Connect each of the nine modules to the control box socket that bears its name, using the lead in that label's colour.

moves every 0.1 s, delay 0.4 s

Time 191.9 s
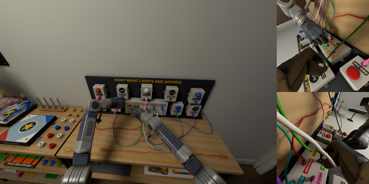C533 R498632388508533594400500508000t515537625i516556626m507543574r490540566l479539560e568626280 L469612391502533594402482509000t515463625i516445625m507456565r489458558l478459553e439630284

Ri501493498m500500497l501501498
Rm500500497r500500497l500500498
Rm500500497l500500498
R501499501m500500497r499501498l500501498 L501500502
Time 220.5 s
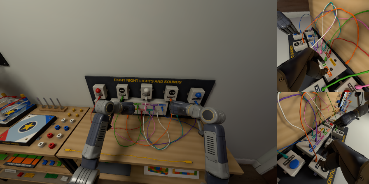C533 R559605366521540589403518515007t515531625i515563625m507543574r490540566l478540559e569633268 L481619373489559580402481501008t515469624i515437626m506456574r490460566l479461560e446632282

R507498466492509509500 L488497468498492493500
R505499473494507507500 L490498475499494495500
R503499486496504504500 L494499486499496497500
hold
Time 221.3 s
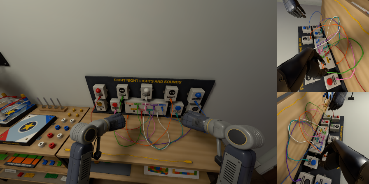C533 R566605338529565571408500539007t515531625i515563625m507543574r490540566l479539559e568637261 L470617346483564575403500477008t515469624i515437626m506456574r490460566l479461560e446641260

L502509509499502500500
L503517518497502500500
L505523526496503499500
L506526529495504499500
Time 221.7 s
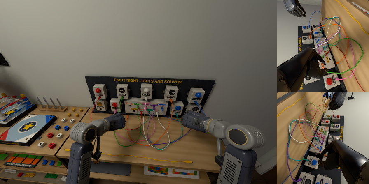C533 R566606337529565570408500539007t515531625i515563625m507543574r490540566l479539559e567637261 L470617346483565574403500478008t515469624i515437626m506456574r490460566l479461560e446641260

L506527529495504499500
L506526529496505499500
R500499499 L506526529496505499500
L505527529496504499500
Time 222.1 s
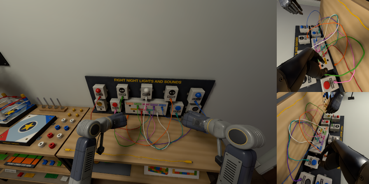C533 R566606337529565570408500539007t515531625i515563625m507543574r490540566l479539559e568637261 L472626356486569572402500482008t515469624i515437626m506456574r490460566l479461560e446640264

L505527529496503499500
L504525525497502499500
L503521521498502500500
L502517515
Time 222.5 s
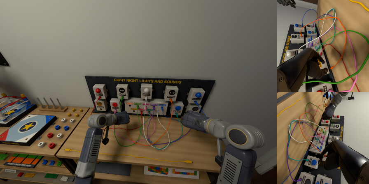C533 R566605337529565570408500538007t515531625i515563625m507543574r490540566l479539559e568637261 L475638369492574567401500488008t515469624i515437626m506456574r490460566l479461560e445638272

L501513511
L500512509
L500511510
L498511509
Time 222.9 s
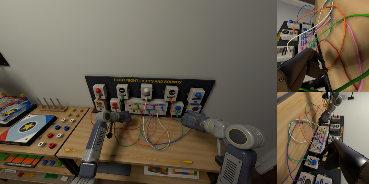C533 R566605337529565570408500539007t515531625i515563625m507543574r490540566l479539559e568637260 L477649379494577564400500492008t515469624i515437626m506456574r490460566l479461560e445635278

L497510507
L497505504
hold
hold
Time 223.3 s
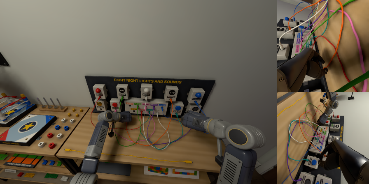C533 R566605337529565570408500539007t515531625i515563625m507543574r490540566l479539559e568637261 L477654384494577564400500492008t515469624i515437626m506456574r490460566l479461560e445634279

Lt500497500i501504500
Lt500496500i501505500
Lt500496500i501506500
Lt500496500i501507499
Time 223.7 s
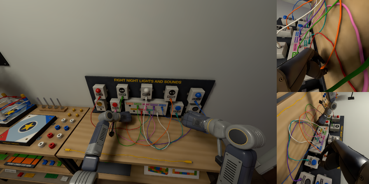C533 R566605337529565570408500539007t515531625i515563625m507543574r490540566l479539559e567637261 L477656386495577564400500492008t515469624i515436626m506456574r490460566l479461560e445633281

Lt500497500i501508499
Lt500497500i501508499
Lt500497500i501507499
Lt500497500i501507499
Lt500496500i501507498
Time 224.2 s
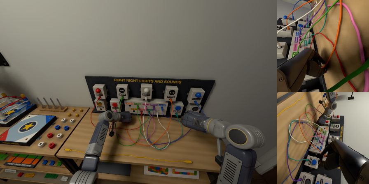C533 R566606337529565570408500539007t515531625i515563625m507543574r490540566l479539559e567637261 L477656386495576564400500492002t515465624i515440626m506456574r490460566l479461560e445633281

Lt500496500i501508498
Lt499495500
Lt499494500
Lt500495498
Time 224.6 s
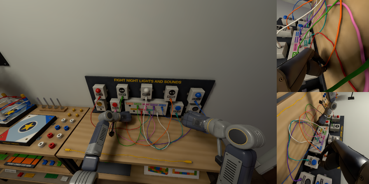C533 R566605337529565570408500538007t515531625i515563625m507543574r490540566l479539559e567637261 L477656386495576564400500492000t515461624i516445626m506456574r490460566l479461560e445633281

L501503497500499500500t501488495i503514495m500500498r500500499l500500498
L505503490500495500500t502482493i504521492m500500497r500500497
L508503481499491500500t502479492i504522491m500500497l501500497
L512503475499489500500m500500497r500500497
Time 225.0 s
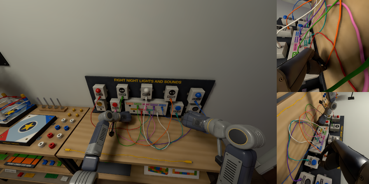C533 R566605337529565570408500539007t515531625i515563625m507543574r490540566l479539559e568637261 L477656386494576564400500492000t515459626i516445627m506456574r490460566l479461560e445633281

L513503474499488500500m500500497r500500497l501499497
L512503475499488500500m500500497r500500497
L510503478499489500500t502480492
L507503485t501487495i502515494m500501500r499500500l501500500
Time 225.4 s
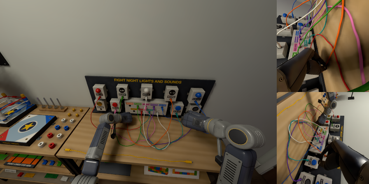C533 R566605337529565570408500538007t515531625i515563625m507543574r490540566l479539559e568637261 L479656382489576564402500482000t515460625i516446626m506456571r490460563l479461557e447637273

L503503493499498500500t500500498i500502498m500501504r500500502l500500503
Lt500508499i499493499m500500506r500499504
Lt500510500i499491499r500499504l500500503
Lt500510500i499491499
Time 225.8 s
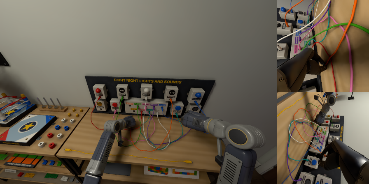C533 R566605337529565570408500539007t515531625i515563625m507543574r490540566l479539559e567637261 L483656373479576561406501467000t515460625i516446626m506456568r490460560l479460554e449640265

Lt500505500i499491500r500500502l500500502
Li499493501
L499500498t501499500r500501501l500501501
L499493498t502492498i501504499m500500499r500501499l500501499
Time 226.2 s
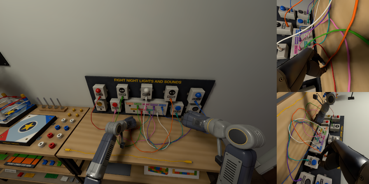C533 R566605338529565570408500539007t515531625i515563625m507543574r490540566l479539559e568637261 L483656372478576561406501466003t514467624i516441624m507456574r490459564l479460558e449640265

L500484499t502485497i502512497m500500497r500500497l500500497
L500477499t502485496i503515496l501500497
L500476499i501510497m500500497r500500497l501499497
L500478499t499512503i498492503m500500502r500500502l500500502
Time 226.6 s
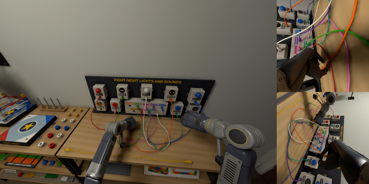C533 R566605337529565570408500538007t515531625i515563625m507543574r490540566l479539559e568637261 L483656372478576561406500466009t514470624i515435625m507456574r490459566l479460559e449640265

L500481499r500500502
L499488499m500500503
Lr500500502l500500502
hold
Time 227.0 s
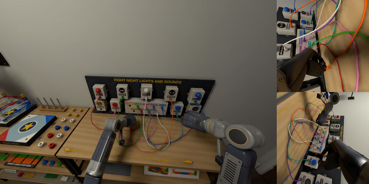C533 R566605337529565570408500538007t515531625i515563625m507543574r490540566l479539559e568637261 L483648372478577561406500466000t516457621i517446622m507456571r490460562l479461556e449639268

hold
L498503504505503500500
L496506508509506500500
L495509509511508500500
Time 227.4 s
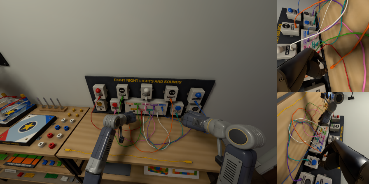C533 R566605337529565570408500539007t515531625i515563625m507543574r490540566l479539559e568637261 L483643372478577561406500466007t515469624i515438625m507456574r490460565l479461559e449638270

L495510509512508499500
L495511509511508499500
L495509509510507499500
L497504505506504500500
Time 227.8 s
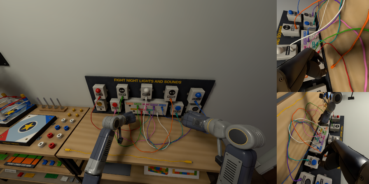C533 R566605337529565570408500538007t515531625i515563625m507543574r490540566l479539559e567637261 L482644374482571568404503472007t515469624i515438625m507456574r490460566l479461560e448639267

hold
L500499499
hold
L500501499
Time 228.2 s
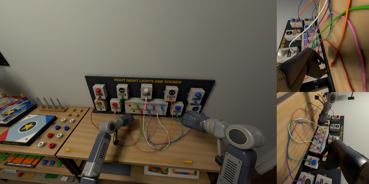C533 R566605337529565570408500538007t515531625i515563625m507543574r490540566l479539559e568637261 L481648379490561579402507482007t515469624i515438625m507456574r490460566l479461560e447640265

L501510499501501499500
L501519498
L500519498
L500513499
L500507499
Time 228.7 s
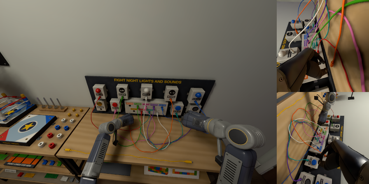C533 R566605337529565570408500539007t515531625i515563625m507543574r490540566l479539559e568637261 L481649379491559580402507484007t515469624i515438625m507456574r490460566l479461560e446640264

L500504499
L500503499
L500502500499501500500
L500502500t503500500
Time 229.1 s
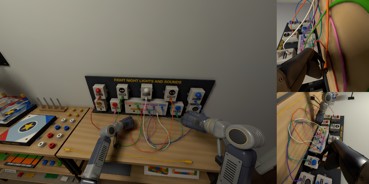C533 R566605337529565570408500538007t515531625i515563625m507543574r490540566l479539559e568637261 L481656379492559581402508484007t514469624i515438625m507456574r490460566l479461560e446641262

Lt503495500i501504500
hold
Li501505500
Lt502495500i500506500
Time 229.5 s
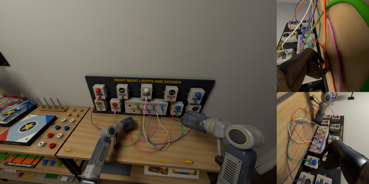C533 R566605338529565570408500539007t515531625i515563625m507543574r490540566l479539559e568637261 L481657379492559580401508485007t512469624i515438625m507456574r490460566l479461560e446641263

Lt502500500
Lt503497499i501504498l500500499
Lt503491497i501509496m500500498r500500498l500500498
Lt504485495i503514494m500500497r500500497l501500497
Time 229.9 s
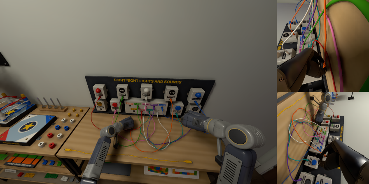C533 R566605338529565570408500539007t515531625i515563625m507543574r490540566l479539559e568637261 L481657379493559580401508485003t513466624i516440626m507456574r490460566l479461560e446641263

Lm500500497
Lm500500497r500500497l501499497
Lt503487496i502514495m500500497r500500497
Lm500500497l500500498
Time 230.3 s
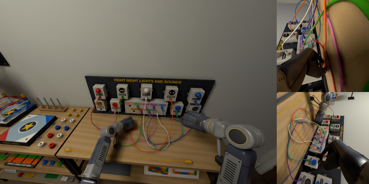C533 R566605338529565570408500538007t515531625i515563625m507543574r490540566l479539559e568637261 L481657379493559580401508485001t513465624i516442625m507456573r490460565l478461559e446641263

Lm500500497r500500497l500500498
L499497499
L499490499500500501500m500500497r499499497l500499498
L499480494500502502500t502489497i502512496m500500497l500499498
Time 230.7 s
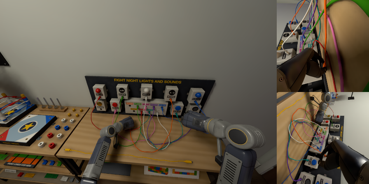C533 R566605337529565570408500538007t515531625i515563625m507543574r490540566l479539559e567637261 L481657379493559581401508485000t513464624i516442625m507456569r491460561l479460555e446641263

L499473485500504504500t501493498i501507498m500500497
L497466483500507508500t502495498i501506498r500499499
L498459487499510511500t502494498r500498500
L499458497499511512500t501492498i501508497r500498499
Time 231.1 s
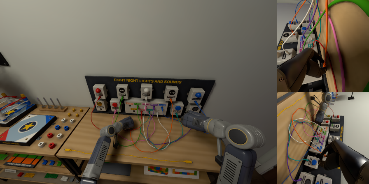C533 R566605337529565570408500538007t515531625i515563625m507543574r490540566l479539559e568637261 L481655379492559580401508485001t514465624i516442625m507456566r490460559l479460553e446641263

L499466509499510511500t501490497i501509497
L500478521500508509500t501491498i501507498m500499500l500499499
L502490531500505506500t501494499i501505499
L503498533500503503500i501506498m500500501r500500501l500500501e504483529
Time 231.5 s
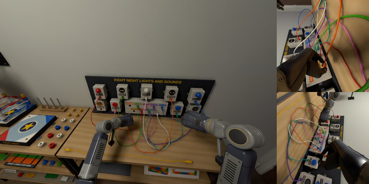C533 R566605337529565570408500539007t515531625i515563625m507543574r490540566l479539559e568637261 L481638373495559581400495497002t514466624i516442625m507456563r490458557l478459552e445638270

L503500528t501494498i501507497
L502500519t501492497i501509497
Lt501493498i501507498r500500499
Lt501494499i501506499r500500499l501500499
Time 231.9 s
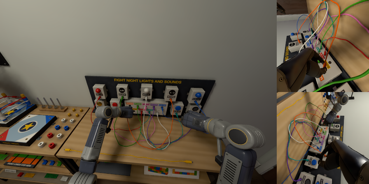C533 R566605337529565570408500539007t515531625i515563625m507543574r490540566l479539559e568637261 L481631384496559581402483508002t513465624i516442626m507455563r490457556l478458551e445631284

Li501506498l501500500
Lr500500501
L500500501499500500500t501491497i501509497
L501500502498500500500t501490497i501510497m500500499r500500499
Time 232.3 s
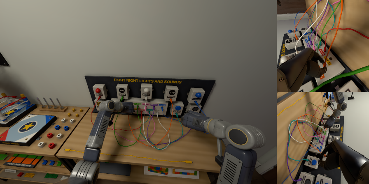C533 R566605337529565570408500538007t515531625i515563625m507543574r490540566l479539559e568637260 L482631391496559581402482508002t513465624i516442625m507455564r490457557l478459552e445628288

L501500503t502489497i502510497l500500499
L500500503
L500499503
L500498503t501490497
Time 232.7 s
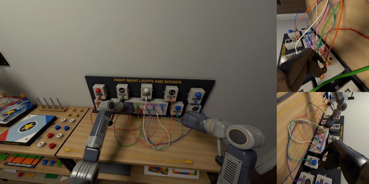C533 R566605337529565570408500539007t515531625i515563625m507543574r490540566l479539559e568637261 L482631391496559580402482508001t513465624i516442625m507455564r490457558l479459552e445628289

L501499503
L501499504
L500499504t501489496i501512496
L498498505t501487495i502514495
